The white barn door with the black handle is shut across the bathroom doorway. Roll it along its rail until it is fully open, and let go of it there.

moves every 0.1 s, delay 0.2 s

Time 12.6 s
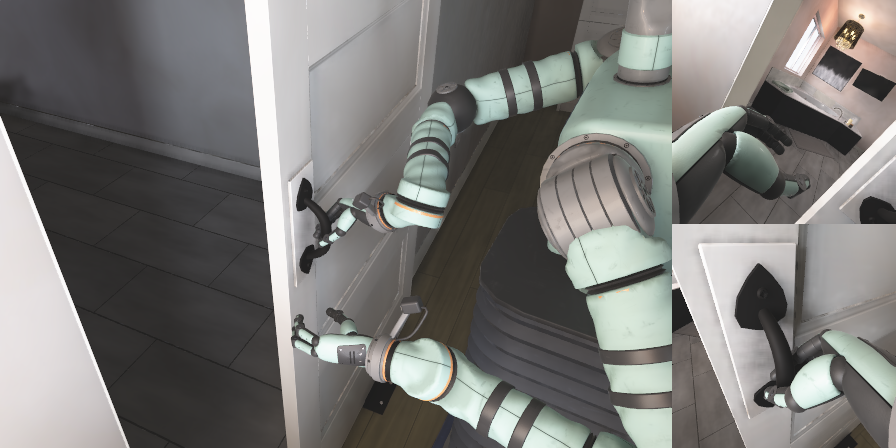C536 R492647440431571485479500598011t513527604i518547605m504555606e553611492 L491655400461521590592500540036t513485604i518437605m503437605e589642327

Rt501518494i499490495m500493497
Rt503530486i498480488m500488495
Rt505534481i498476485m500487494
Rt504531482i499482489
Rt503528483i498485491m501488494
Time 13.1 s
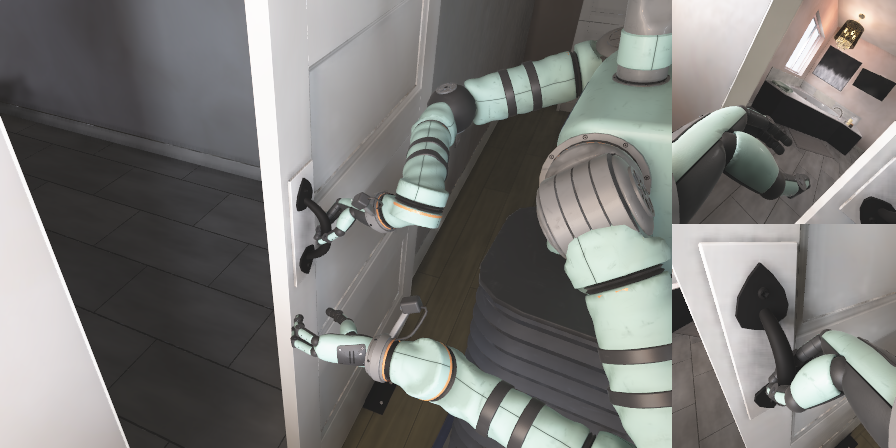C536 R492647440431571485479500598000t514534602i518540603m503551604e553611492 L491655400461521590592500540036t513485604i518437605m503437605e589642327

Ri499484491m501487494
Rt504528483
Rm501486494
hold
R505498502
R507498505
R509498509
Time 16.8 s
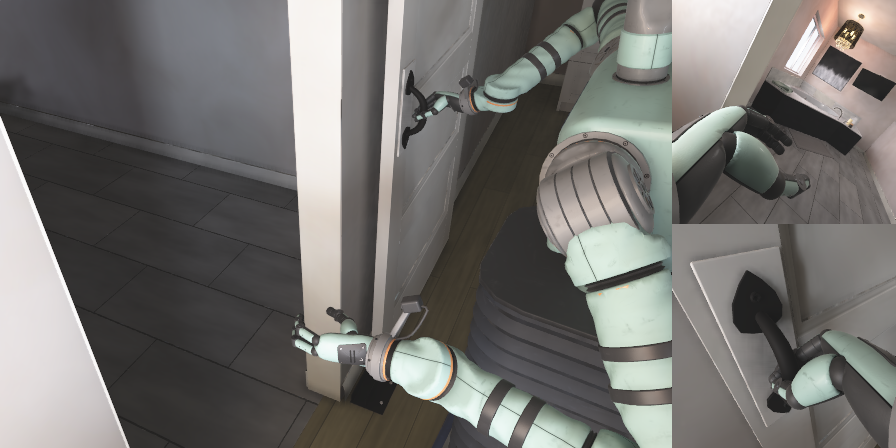C536 R548647560418556484481500598000t512539601i518543604m503546604e649584557 L491655400461521590592500540036t513485604i518437605m503437605e589642327

R506498502
Rt507526484i498473483
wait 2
R506498501
R507498503i498472482m501493496
R508498505 L502498499
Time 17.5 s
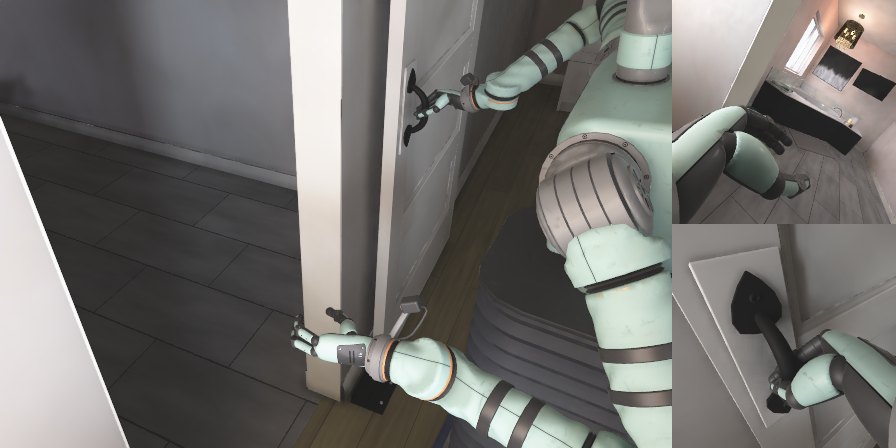C536 R549647561419556484481500598000t513538602i517543605m503545604e649583557 L491655400461521590592500540036t513485604i518437605m503437605e589642327

R509498507t507527484
R509498508m500494497
R510498508t508528483
R502499500500500500500t505530481i498478487m499493495
R502499500
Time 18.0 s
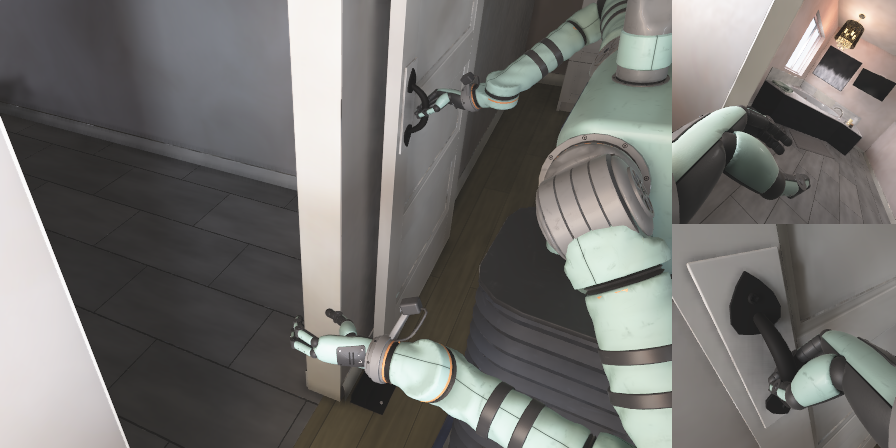C536 R549647562419556484481500598000t513536603i517541604m505544604e650583556 L491655399461521590592500540036t513485604i518437605m503437605e589642326

hold
Rt506528483i498477486m501494496
R505499502
Rm501494497
Rt503516492i499486493m500497498
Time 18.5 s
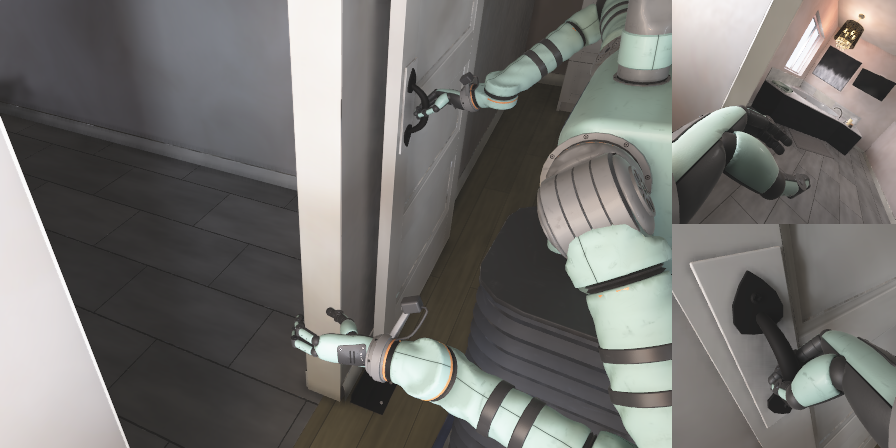C536 R549647562419556484481501598000t512538602i518542604m504543602e649583557 L491655399461521590592500540036t513485604i518437605m503437605e589642327

R504499501t500502500i500499500m499500500
R504499500t500499500i500501500m499501500
Rt500499500i501501500m500502500
Rt500499499i500500499m500502499
R504499500t500498499i500501499m500502499
R504499501t500490501i500511500m499509501
R505499501t500480502i500520500m499517501
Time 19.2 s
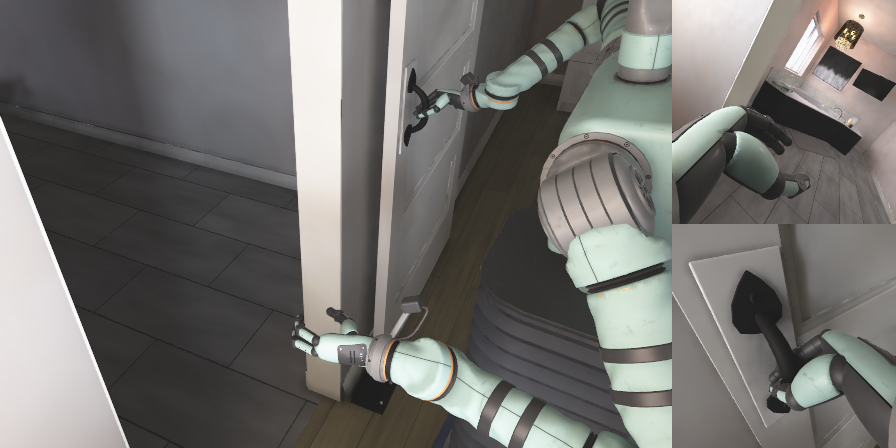C536 R549647562419556484481501598000t512535602i518545605m504546603e649583557 L491654400461521590592500540036t513485604i518437605m503437605e589642327

R505498500t500480502i500520500m499518500
R504498500t501486501i500512500m500514500
R507498501m500505501
R513497502m501500501
R521496503t500499501
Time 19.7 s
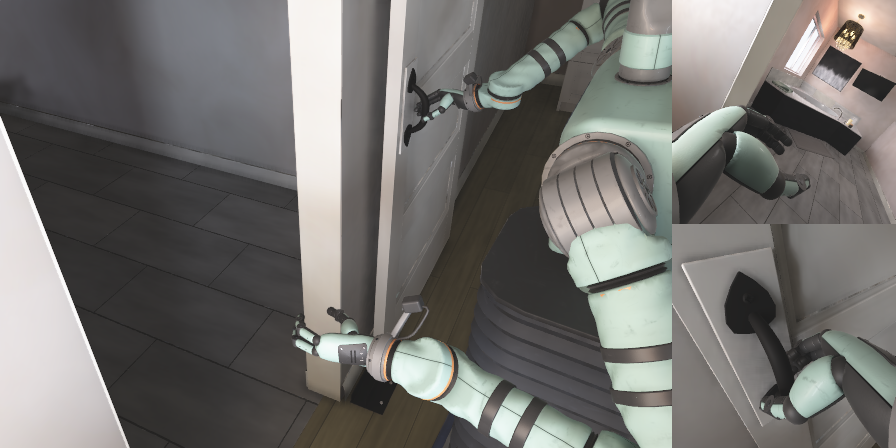C536 R551647562419556484481501598037t512516604i518565605m503566604e650582556 L491654400461521590592500540036t513485604i518437605m503437605e589642327

R530495504
R535495506m500499500
R537495506
R533495506
R525496504
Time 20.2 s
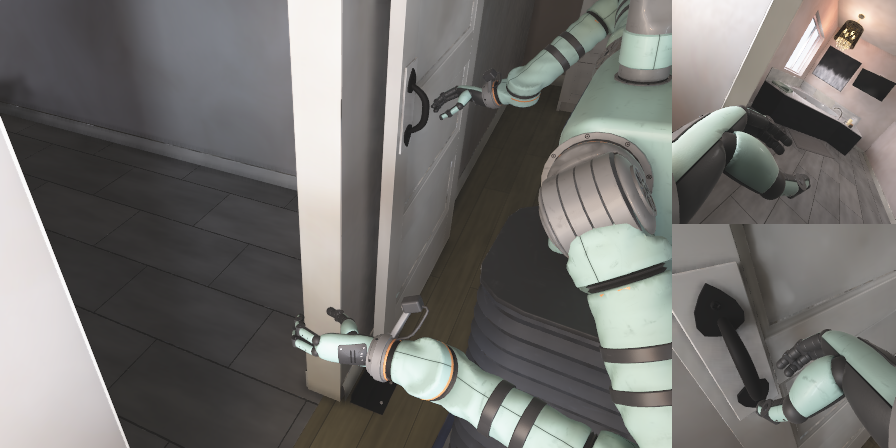C536 R564646565419556484481500598040t513513605i518566605m504566605e657573552 L491654400461521590592500540036t513485604i518437605m503437605e589642327

R516497502
R507498501
hold
hold
hold
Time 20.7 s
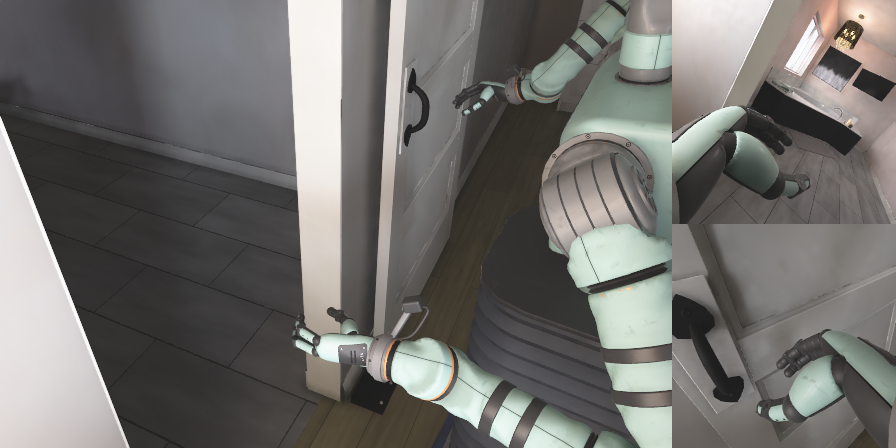C536 R575645567419556484481500598040t513513605i518566605m504566605e661565547 L491654400461521590592500540036t513485604i518437605m503437605e589642327

hold
hold
R499498499
hold
hold
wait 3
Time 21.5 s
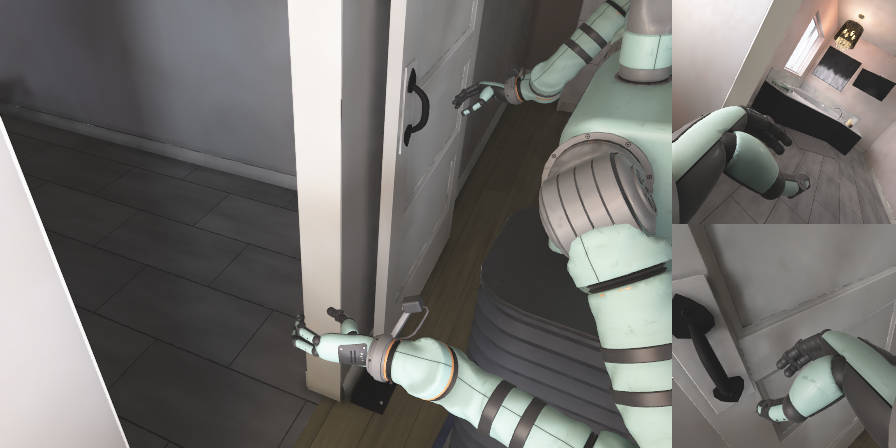C536 R575645567419556484481501598040t513513605i518566605m504566605e661565548 L491654400461521590592500540036t513485604i518437605m503437605e589642327

hold
hold
hold
hold
hold
